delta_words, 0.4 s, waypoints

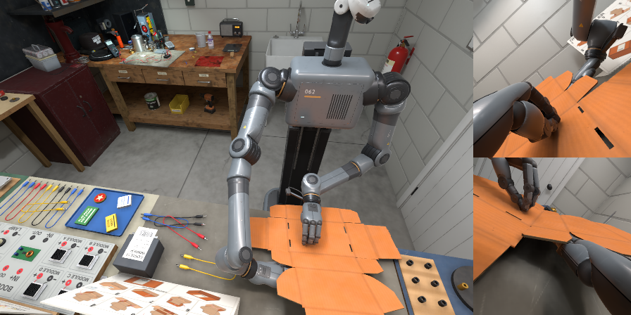R 104 852 254, 30 95 -7, 93 -30 -22, 28, tips 57 103 74, 33 143 96, 6 153 101, -22 144 97. L 215 798 373, -13 73 -67, 12 68 72, 0, tips 16 -47 121, 24 -54 125, 6 -51 124, -13 -48 121. Base. Camera 831, -3 70 71, 100 4 0

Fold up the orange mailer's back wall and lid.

R left 1 cw 1 close 1t501499500i500499501m500500500r500500500 L right 7 up 7 away 37 tipnear 7 tipleft 1t502487494i499512495m500505497r500497500 B500500500
